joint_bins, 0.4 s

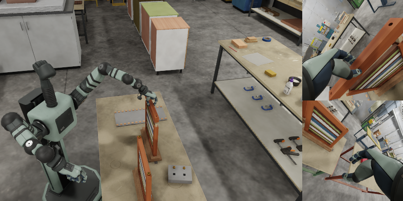R joints 164 23 -12 74 -12 -55 -33, 546 -372 477, 0 0 -100, 94 35 0, 41, tips 12 12 104, 20 66 105, 5 66 105, -8 34 55. L joints 146 28 36 75 70 -14 -19, 585 361 403, 0 1 -100, -80 -60 -1, 20, tips 14 -22 105, 20 -55 106, 6 -55 105, -8 -37 47. Torso joints 710. Base. Camera 1106 -821 1422, -32 73 -61, 91 42 2

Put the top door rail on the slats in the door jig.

128 128 128 128 128 128 128 129 128 128 128 128 128 128 128 128 128 128 128 128 129 134 129 136 125 134 132 17 127 128 128 128 128 128 128 128 128 128 128 128 128 128 128 128
